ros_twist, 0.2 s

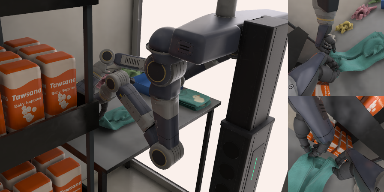R 511 215 895, 1 9 -100, 6 99 9, 2, tips 16 41 122, 20 58 125, 4 58 125, -12 53 122, -28 55 109. L 404 219 897, 4 0 -100, -100 -5 -4, 0, tips 17 -45 122, 21 -59 125, 5 -55 124, -12 -53 122, -27 -54 109. Base. Camera -515 927 1560, 62 -65 -44, -70 -71 6

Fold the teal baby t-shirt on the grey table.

right_twist: {linear: {x: 0.009, y: -0.082, z: 0.064}, angular: {x: 0.14, y: -0.02, z: 0.07}}
right_gripper: {position: 0.000}
right_thumb: {thumb_x: 0.000, thumb_y: 0.000, thumb_z: 0.000}
right_index: {index_x: 0.000, index_y: 0.000, index_z: 0.000}
right_middle: {middle_x: 0.000, middle_y: 0.000, middle_z: 0.000}
right_ring: {ring_x: 0.000, ring_y: 0.000, ring_z: 0.000}
right_little: {little_x: 0.000, little_y: 0.000, little_z: 0.000}
left_twist: {linear: {x: 0.004, y: -0.082, z: 0.074}, angular: {x: 0.02, y: 0.03, z: -0.12}}
left_gripper: {position: 0.000}
left_thumb: {thumb_x: 0.000, thumb_y: 0.000, thumb_z: 0.000}
left_index: {index_x: 0.000, index_y: 0.000, index_z: 0.000}
left_middle: {middle_x: 0.000, middle_y: 0.000, middle_z: 0.000}
left_ring: {ring_x: 0.000, ring_y: 0.000, ring_z: 0.000}
left_little: {little_x: 0.000, little_y: 0.000, little_z: 0.000}
cmd_vel: {linear: {x: 0.000, y: 0.000}, angular: {z: 0.00}}
